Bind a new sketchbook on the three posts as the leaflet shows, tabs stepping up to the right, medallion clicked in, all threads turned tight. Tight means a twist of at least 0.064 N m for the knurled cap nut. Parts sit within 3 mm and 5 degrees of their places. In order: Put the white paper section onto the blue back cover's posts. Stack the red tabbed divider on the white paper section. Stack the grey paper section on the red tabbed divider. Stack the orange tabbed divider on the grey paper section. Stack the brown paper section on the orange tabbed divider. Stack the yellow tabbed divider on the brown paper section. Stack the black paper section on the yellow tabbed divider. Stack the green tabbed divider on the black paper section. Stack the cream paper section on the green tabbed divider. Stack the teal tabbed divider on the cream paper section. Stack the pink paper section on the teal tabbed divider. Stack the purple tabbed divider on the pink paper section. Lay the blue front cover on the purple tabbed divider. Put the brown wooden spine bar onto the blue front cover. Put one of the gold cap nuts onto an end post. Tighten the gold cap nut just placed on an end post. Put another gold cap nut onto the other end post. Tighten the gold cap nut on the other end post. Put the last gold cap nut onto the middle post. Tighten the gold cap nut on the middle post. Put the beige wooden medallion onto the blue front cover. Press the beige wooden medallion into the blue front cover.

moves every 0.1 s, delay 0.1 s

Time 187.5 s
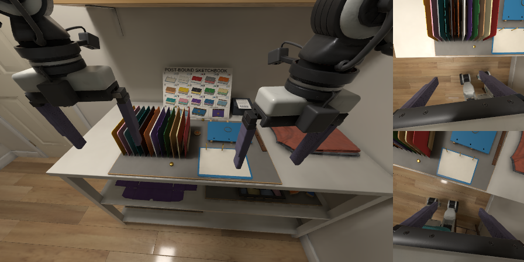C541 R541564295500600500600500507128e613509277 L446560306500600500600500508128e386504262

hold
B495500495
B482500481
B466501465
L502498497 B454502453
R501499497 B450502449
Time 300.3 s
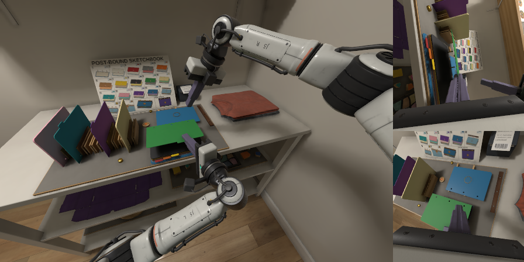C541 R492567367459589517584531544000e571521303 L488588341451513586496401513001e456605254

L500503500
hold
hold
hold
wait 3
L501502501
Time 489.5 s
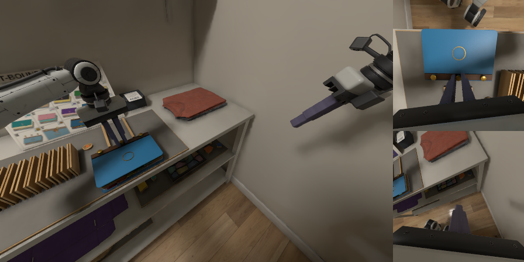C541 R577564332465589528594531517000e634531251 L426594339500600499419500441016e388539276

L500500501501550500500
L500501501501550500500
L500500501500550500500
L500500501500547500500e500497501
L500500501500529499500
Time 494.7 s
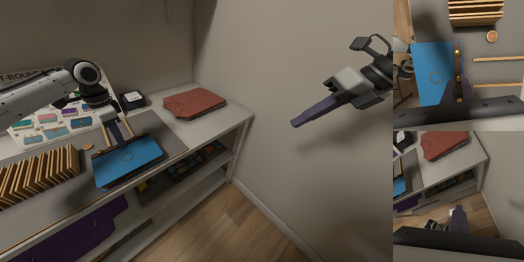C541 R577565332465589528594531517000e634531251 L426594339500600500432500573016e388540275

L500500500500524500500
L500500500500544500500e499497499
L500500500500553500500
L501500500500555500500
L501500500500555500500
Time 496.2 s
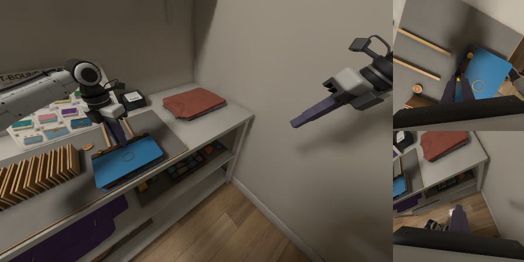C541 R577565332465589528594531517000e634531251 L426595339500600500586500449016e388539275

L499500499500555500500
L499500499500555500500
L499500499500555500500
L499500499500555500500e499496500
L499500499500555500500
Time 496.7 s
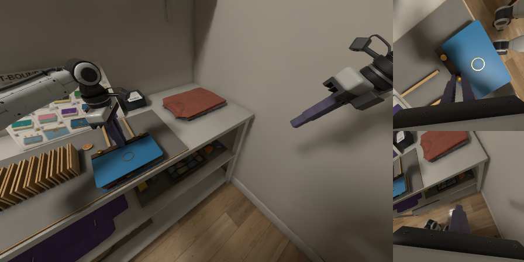C541 R577565332465589528594531517000e634531251 L426595339501600500499500400016e388538275

L499500500500555500500
L499500500500555500500
L499500500501555500500
L499500500501555500500e498497499
L499500500500555500500
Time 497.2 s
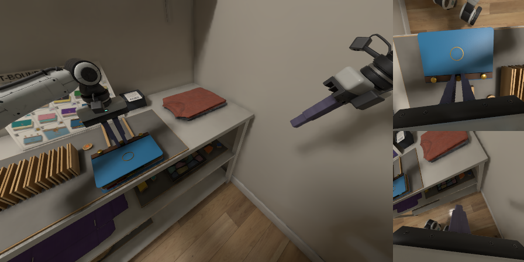C541 R577565332465589528594531517000e634531251 L426595339500600500413500450016e387538275

L499500500500555500500
L499500500501555500500
L500500500500551499500
L500500500500532500500
hold
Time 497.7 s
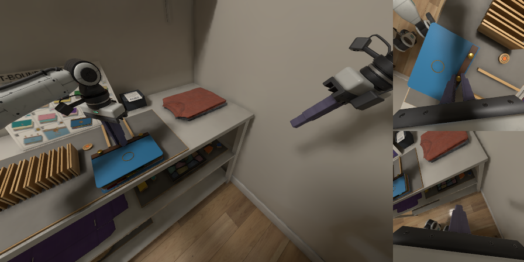C541 R577565332465589528594531517000e634531251 L426595339500600500407500537016e387539275

hold
L500500500500500500500
hold
L500500500500500500511
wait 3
L500500500500496500500
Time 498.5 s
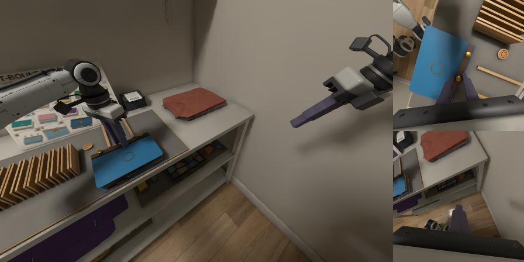C541 R577565332465589528594531517000e634531251 L426595339500600500408500538027e387539275

L500500500500477500500e500497501
L500500500500456500500
L500500500500447500500
L500500500500445500500
L500500500500445500500e499497500
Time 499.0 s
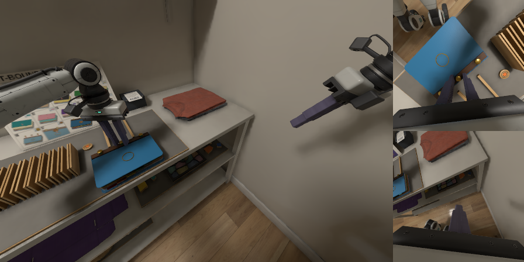C541 R577565332465589528594531517000e634531251 L426595339500600500403500474027e387539275

L500500500500445500500
L500500500500445500500
L500500500499445500500
L500500500500445500500
L500500500500445500500e500498501
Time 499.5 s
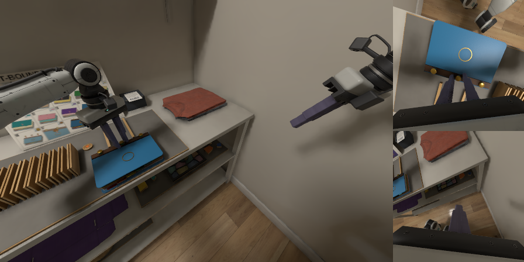C541 R577565332465589528594531517000e634531251 L426595339500600500474500403027e387539275

L500500500500445500500
L500500501500445500500
L500500500499445500500
L500500500499444500500
L500500500500445500500e499499499
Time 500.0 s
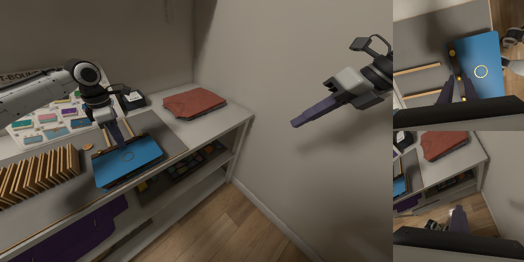C541 R577565332465589528594531517000e634531251 L426595339500600499570499429027e388539275

L500500500500445500500
L500500500500445500500
L500500500500445500500
L500500500500445500500e499499499
L500500499499445500500
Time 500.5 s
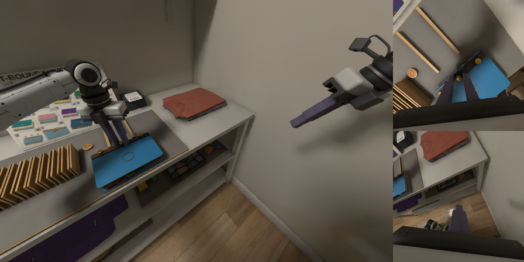C541 R577565332465589528594531517000e634531251 L426595339500600500597500525027e387540275

L500500500499445500500
L500500500500445500500
L500500500500445500500e499500499
L500500500500445500500
L500500500500445500500
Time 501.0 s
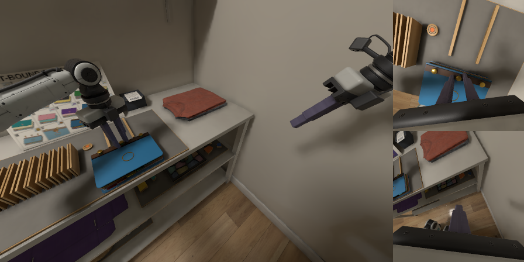C541 R577565332465589528594531517000e634531251 L426595339500600500527500596027e388540275

L501500500500445500500
L500500500500445500500e499498499
L500500500500448500500
L500500500500468500500
L500501500500489500500
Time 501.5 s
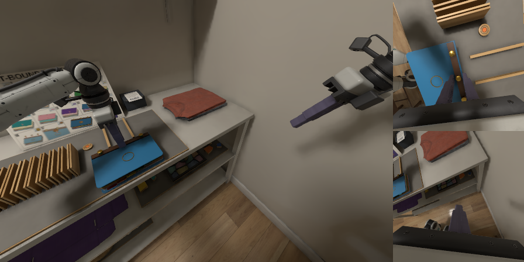C541 R577565332465589528594531517000e634531251 L426595339500600500435501576027e388540275

L500500500
hold
L500500500500500500473
hold
hold
hold
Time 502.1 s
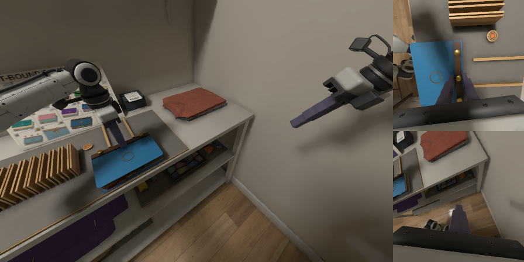C541 R577565332465589528594531517000e634531251 L426595339500600500432500573027e388540275

hold
hold
L500500500500504500500
L500500500500524500500
L500500500500544500500
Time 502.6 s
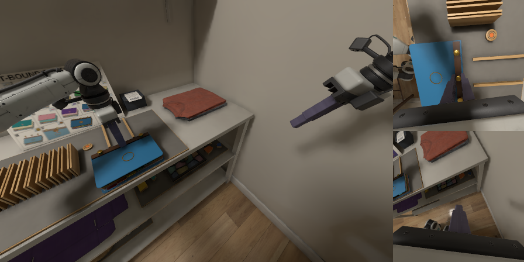C541 R577565332465589528594531517000e634531251 L426595339500600500444500583016e388540275

L500500500500553500500
L500500500500555500500e499497499
L500500500500555500500
L500500500500555500500
L500500499500555500500
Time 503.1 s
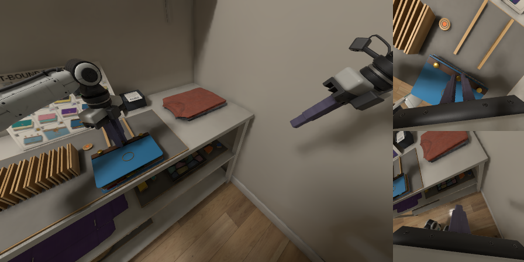C541 R577565332465589528594531517000e634531251 L426595339500600500541500591016e388540275

L500500499500555500500e499499499
L500500499500555499500
L500500499500555499500
L500500499500555500500e499498499
L500500499500555500500
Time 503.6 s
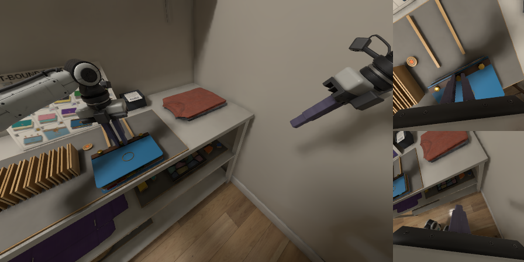C541 R577565332465589528594531517000e634531251 L426595339500600500599500510016e388540275

L500500499500555500500
L500500499500555500500
L500500499500556500500e499496500
L500500499500556500500
L500500499500555500500
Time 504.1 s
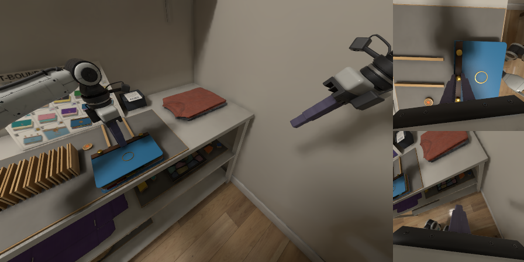C541 R577564331465589528594531517000e634530251 L426594339500600500558500419016e387538275

L499500499500555500500
L499500500500555500500
L499500500500555500500e499497499
L499500500500555500500
L500500500500555500500
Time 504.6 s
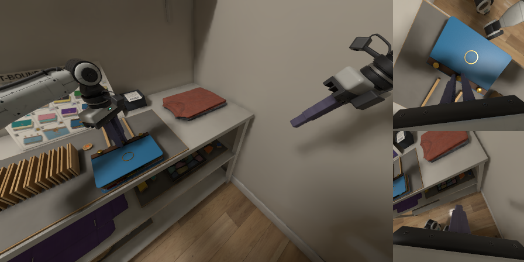C541 R577565332465589528594531517000e634531251 L426595339500600500459500409016e388538275

L500500500500555500500
L500500500500555499500
L500500500500555499500e498496499
L500500500500555500500
L500500500501555500500
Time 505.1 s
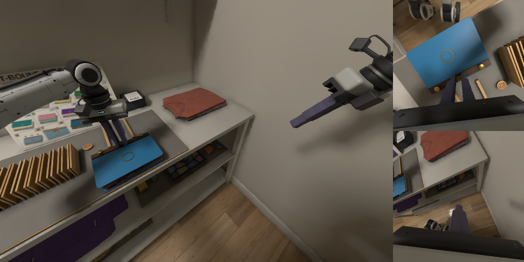C541 R577565332465589528594531517000e634531251 L426595339500600499401500489016e388538275

L500500500500551499500
L500500500500532500500
L500500500500512500500
hold
hold
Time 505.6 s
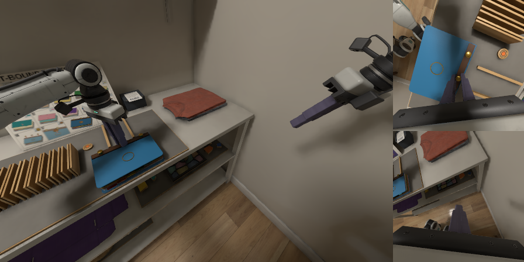C541 R577565332465589528594531517000e634531251 L426595339500600500408500539016e387538275

L500500500500499500511
hold
hold
hold
L500500500500497500500
L500500500500477500500
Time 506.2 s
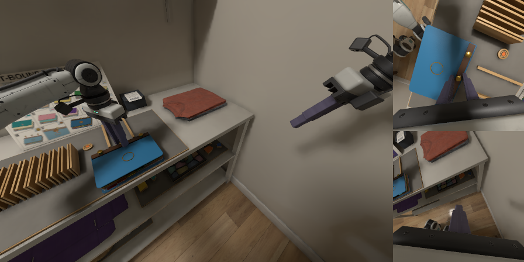C541 R577565332465589528594531517000e634531251 L426595339500600500407500537027e387538275

L500500500500456500500
L500500500500447500500e499498500
L500500500500445500500
L500499500500445500500
L500500500500445500500
